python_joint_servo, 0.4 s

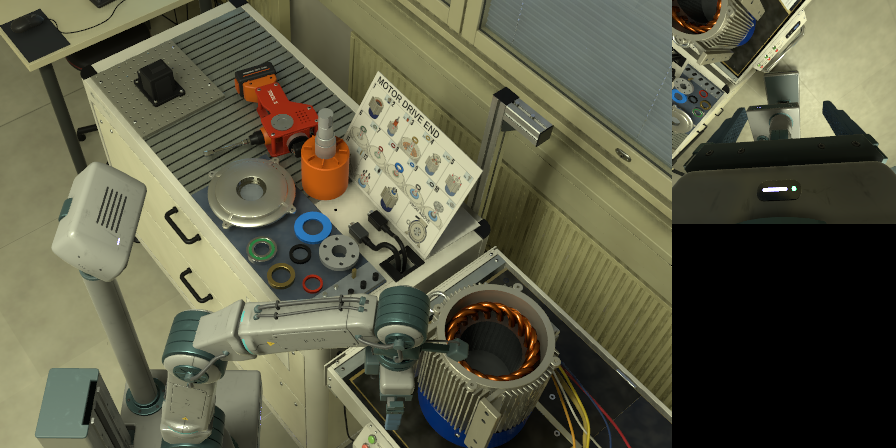R joints 1 3 -7 63 0 114 -9, 417 -52 599, 0 0 -100, 0 -100 0, 110. Torso joints 597. Base. Camera 309 -608 1798, 1 59 -81, 100 0 2
arm.servo_j([0.026, 0.047, -0.126, 1.104, 0.006, 1.991, -0.150])
arm.gripper.move(0.110)
torso.move(0.597)
base.move(0.000, 0.000, 0.000)

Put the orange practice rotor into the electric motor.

base.move(0.050, 0.006, 0.246)
